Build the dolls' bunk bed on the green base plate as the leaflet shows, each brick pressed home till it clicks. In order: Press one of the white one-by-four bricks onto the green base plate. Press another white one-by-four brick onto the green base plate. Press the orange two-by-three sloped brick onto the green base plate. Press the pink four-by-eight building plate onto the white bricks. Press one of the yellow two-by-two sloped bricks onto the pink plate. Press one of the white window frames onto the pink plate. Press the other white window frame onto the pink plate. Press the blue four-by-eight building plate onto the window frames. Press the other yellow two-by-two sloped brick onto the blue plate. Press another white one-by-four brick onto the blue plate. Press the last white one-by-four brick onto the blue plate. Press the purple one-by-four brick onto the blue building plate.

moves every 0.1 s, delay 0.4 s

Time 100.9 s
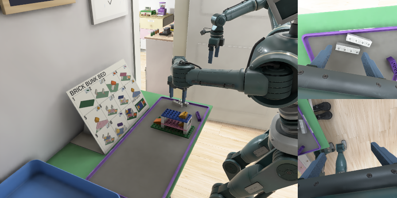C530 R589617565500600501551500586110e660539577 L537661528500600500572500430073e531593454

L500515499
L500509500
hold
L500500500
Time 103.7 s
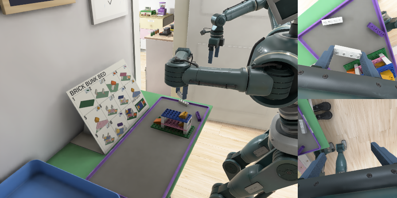C530 R589617565500600501551500586110e660539577 L539644507501600500527500404062e521583432

L504495472499518499500e498492476
L504496472499518500500e499494476
L503497471500518500500e500497474
L503498471500518500500
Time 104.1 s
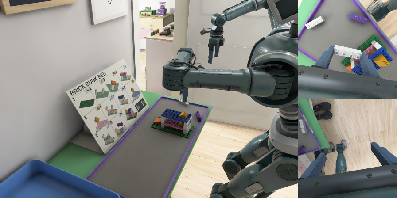C530 R589617565500600501551500586110e660539577 L540641495501600500501500400062e519581421

L503498469500518500500
L504500468499517500500
L503504468499512500500
L503510469499506500500
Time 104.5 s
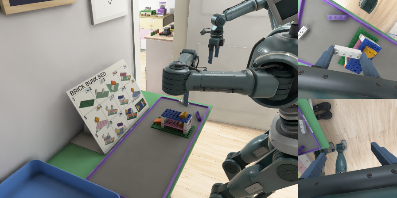C530 R589617565500600501551500586110e660539577 L541639483501600499474499403062e519579410

L502515480
L501516493
L500510500500500500500
L500504501
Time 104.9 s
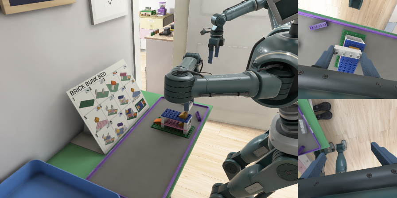C530 R589617565500600501551500586110e660539577 L543640469500600498454499411062e521580397

hold
hold
L498501501
L496503502
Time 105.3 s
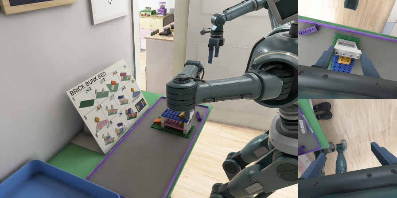C530 R589617565500600501551500586110e660539577 L543646466501600498453498412062e521582395

L496503502
L497502502
hold
hold
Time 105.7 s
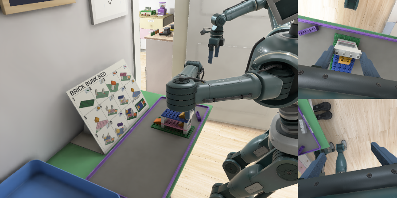C530 R589617565500600501551500586110e660539577 L542646466501600498454498411062e521583396

hold
L499501501
hold
hold
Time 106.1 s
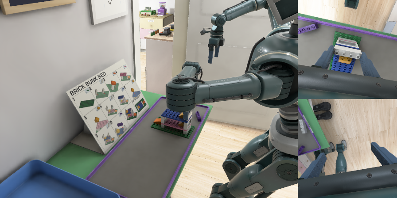C530 R589617565500600501551500586110e660539577 L541647467501600498454498411062e521583396

hold
L500502500
L500503500
hold
L500501500
hold
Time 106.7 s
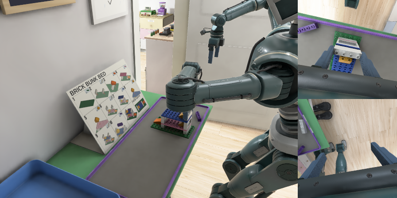C530 R589617565500600501551500586110e660539577 L541647467501600498454498411062e521583396

hold
L500505500
L500508500
L500511500
L500512500
L500512500
hold
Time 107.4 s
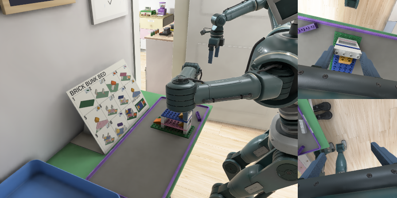C530 R589617565500600501551500586110e660539577 L541648467500600498453498412062e521584396

hold
L500506499
L500502499499500499510
L500501499
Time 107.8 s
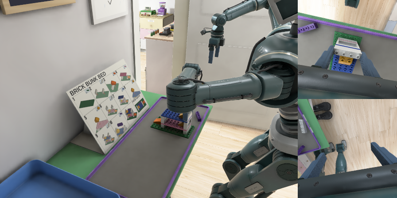C530 R589617565500600501551500586110e660539577 L541649467500600498453499412062e521584396

hold
L501499500
hold
hold
L500491500
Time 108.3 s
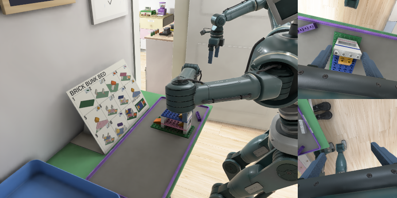C530 R589617565500600501551500586110e660539577 L541649467501600498453498412072e521584396

L500483503
L501481513500501500500
L502484526500503500460e495490527
L503491541501506500460e494493541
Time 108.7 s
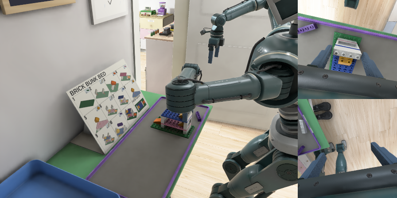C530 R589617565500600501551500586110e660539577 L541647467501600498453498412072e521584396

L504498551501508500460e496498551
L505504555501509500461
L505507557501510500500
L505510556501510500500
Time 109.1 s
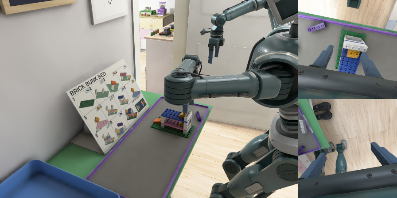C530 R589617565500600501551500586110e660539577 L542641477501600498449499414059e519580407

L505514555501510501500
L505519553501510501500
L504523550502510500500
L503526540501508500500
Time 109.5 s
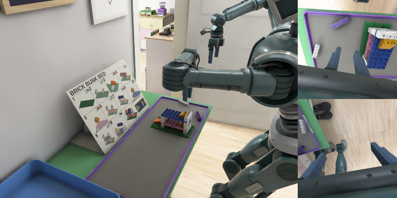C530 R589617565500600501551500586110e660539577 L545643501501600498438499422023e521582431

L502528530501505501500
L501526518501503501500
L500521509
L499512503
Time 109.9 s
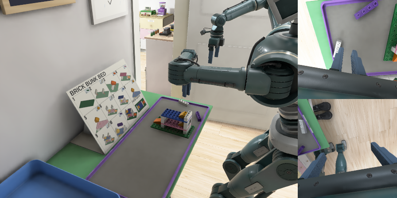C530 R589617565500600501551499586110e660539577 L547652522501600499428500431020e528588450

hold
hold
hold
hold
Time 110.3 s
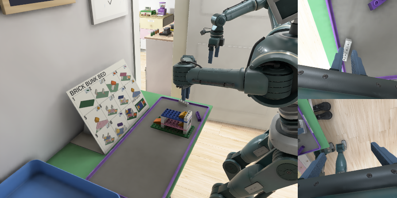C530 R589617565500600501551500586110e660539577 L547661527500600499426500433020e532592455

L500506500
L500513500
L501517500
L500515500
L500509500
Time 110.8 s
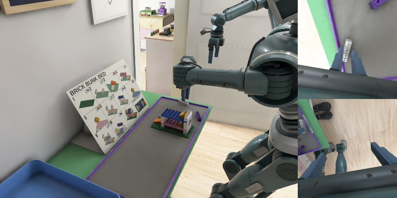C530 R589617565500600501551500586110e660539577 L547662527500600500426500433020e532593455

hold
hold
hold
L500500500500500500488
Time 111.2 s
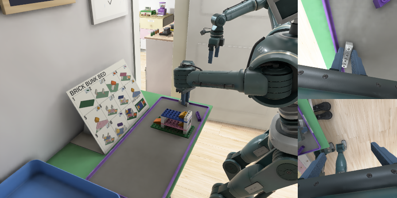C530 R589617565500600501551500586110e660539577 L547667527500600500426500433020e533596455

hold
hold
hold
hold
hold
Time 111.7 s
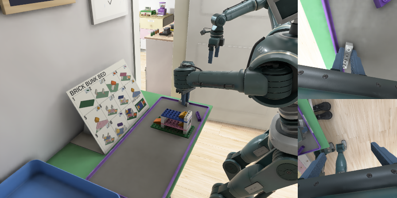C530 R589617565500600501551500586110e660539577 L547668527500600500426500433014e533596455

L500492500
L499483499500499500500
L497477496500494500500
L495475493500488500500
L495479491500484499500
L493483490500481499500
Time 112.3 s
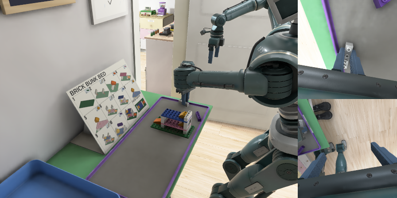C530 R589617565500600501551500586110e660539577 L547665527500600500426500433014e532594455

L493487489500481500500
L493488489500481500500
L492490488500481500500
L492491488499481500500
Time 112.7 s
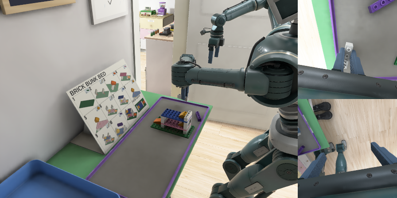C530 R589617565500600501551500586110e660539577 L545656524500600500440500420014e529590450

L492491487499481500500
L491492487500481500500
L491493486500481500500
L491493486500481500500
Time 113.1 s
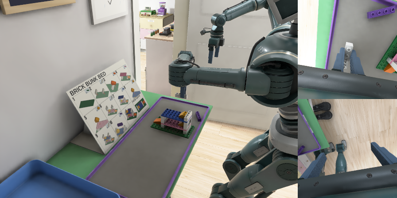C530 R589617565500600501551500586110e660539577 L542651519500600501465501406014e526587445

L491494486500481500500
L491494486500481500500
L490495485500481500500
L490495485499481500500
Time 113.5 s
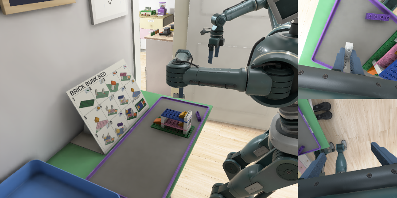C530 R589617565500600501551500586110e660539577 L538648513500600500493500400014e523585439

L491495486499481500500
L491496486500481500500
L490497485500481500500e497496485
L491497485500482500500e497493484
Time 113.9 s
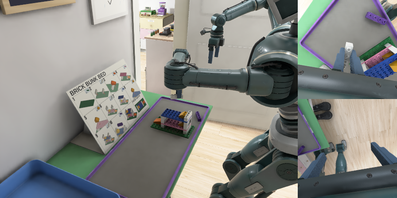C530 R589617565500600501551500586110e660539577 L534645507499600501521501402014e521584432

L491497486500482500500e498496485
L490497485500481500500
L490497485500481500500
L490498485500481500500
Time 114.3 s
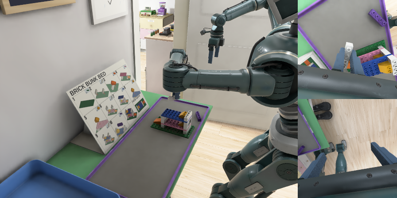C530 R589617565500600501551500586110e660539577 L530643501499600500548501412014e520582425

L490498485499481500500
L489499483499481500500
L487501480500484500500
L486503477500487500500
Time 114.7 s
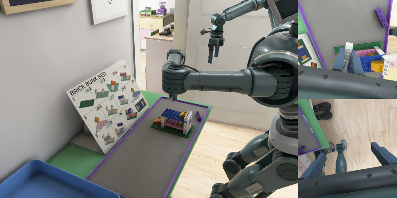C530 R589617565500600501551500586110e660539577 L526642494499600501570501429014e519582419

L489508481500492500500
L493511489
L497508495
hold
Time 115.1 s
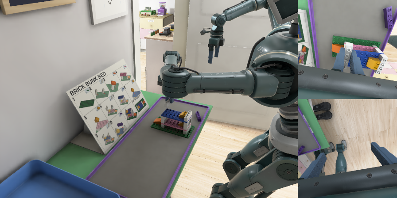C530 R589617565500600501551500586110e660539577 L520642487499600500586501450014e519582410

hold
hold
L500504500
L500506500
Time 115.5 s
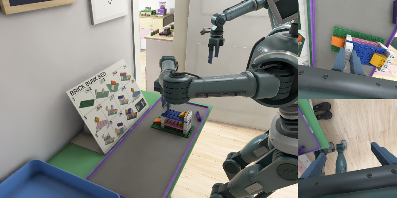C530 R589617565500600501551500586110e660539577 L518645482499600500589501454014e519583407

L500505500
hold
hold
hold
L500501499
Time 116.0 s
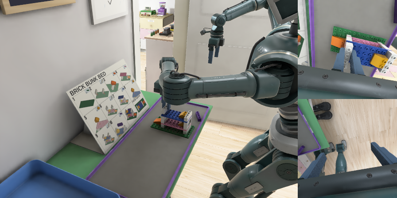C530 R589617565500600501551500586110e660539577 L518647482499600500589501454014e519584407

L500503499
hold
hold
L500505500
L500509500
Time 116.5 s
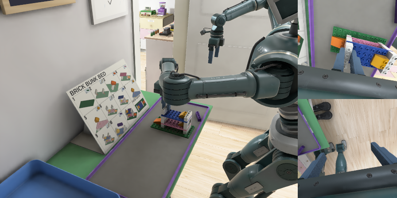C530 R589617565500600501551500586110e660539577 L518648482499600500589501454014e519584407

L500512499
L500513499
L500513499
hold
hold
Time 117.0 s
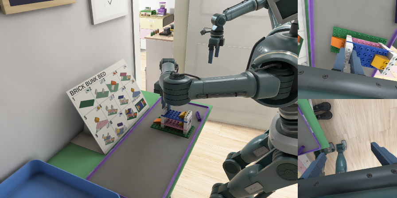C530 R589617565500600501551500586110e660539577 L518648482499600500589501454014e519585407

L500507499
L500502499500500499510
L500500500
L500500500500500500500
hold
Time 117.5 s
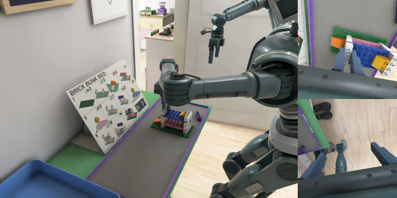C530 R589617565500600501551500586110e660539577 L518648482499600500589501454014e519585407

hold
hold
L500492500
L502485500
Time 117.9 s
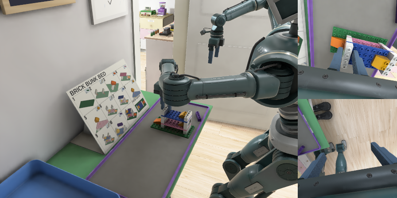C530 R589617565500600501551500586110e660539577 L518648482499600500589501454024e519585407

L511482504500498500500
L523484509500495500500
L536492515500490500500e498494516
L546500518500485499500e499497524
L550508519500482499500
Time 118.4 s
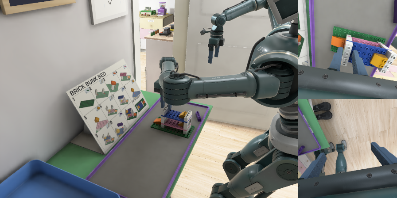C530 R589617565500600501551500586110e660539577 L519644482499600500589501454024e519583407

L550514519500482499500
L548520518500482499500
L543524516500483499500
L534527512500486499500
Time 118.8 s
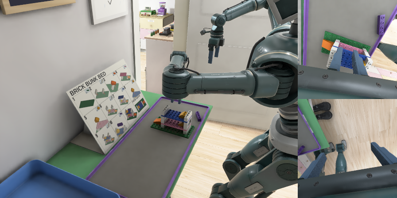C530 R589617565500600501551500586110e660539577 L535642488499600500595501470024e519582417

L525529509500490500500
L514526505500494500500
L506519503
L502511501
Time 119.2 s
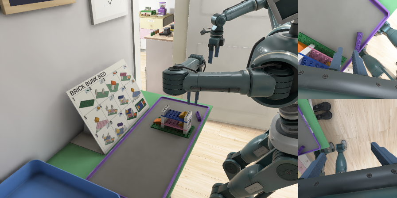C530 R589617565500600501551500586110e660539577 L554651495500600500600500494024e521588430

hold
hold
hold
L500505495500501500496
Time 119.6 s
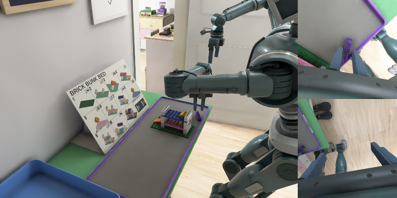C530 R589617565500600501551500586110e660539577 L560661497500600500600500502024e522593433

L500511490
L500516492
L500517497
L500512500
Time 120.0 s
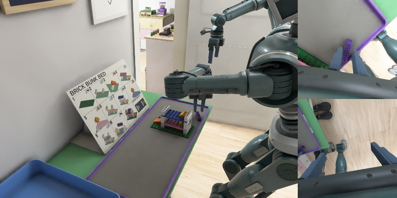C530 R589617565500600501551500586110e660539577 L560662497500600500600500501021e522594433

hold
L500500500
hold
L500500500500500500487
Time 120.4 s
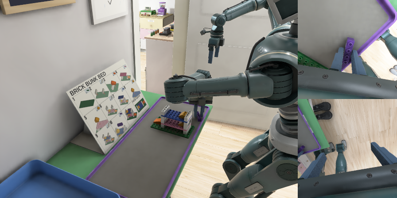C530 R589617565500600501551500586110e660539577 L560668495500600500600500501020e523597431

hold
hold
hold
hold
hold
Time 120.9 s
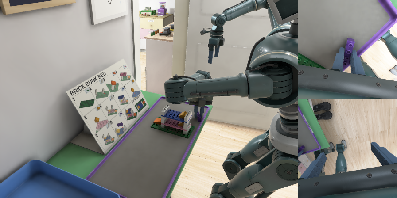C530 R589617565500600501551500586110e660539577 L560668495500600500600500501014e523597431

L500492500
L499483500500499500500
L498475499500495500500
L496470497500490500500
L493469495500486500500e496481492
L491472493500483500500
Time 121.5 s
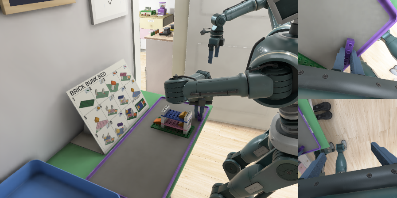C530 R589617565500600501551500586110e660539577 L560666495500600500600500501014e522595431

L488475491500482500500
L485477489499482500500
L483480487499482500500
L481483486499481500500
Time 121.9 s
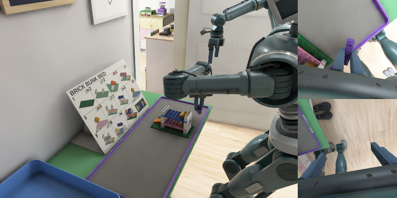C530 R589617565500600501551500586110e660539577 L558653493500600501599500517014e520588427

L479486485500481500500
L478488483500482501500
L478490483500482501500
L478493483500482500500
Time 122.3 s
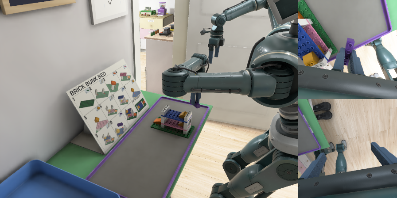C530 R589617565500600501551500586110e660539577 L551644488500600500590500543014e519584419

L477495483499482500500
L476497482499482500500
L475499481499482501500
L474502480500483501500
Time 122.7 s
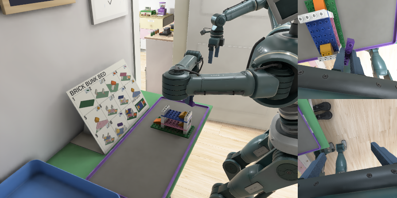C530 R589617565500600501551500586110e660539577 L542639481499600500575500566014e519582408

L475508481500488501500
L477514483500493500500
L486518490
L495517496
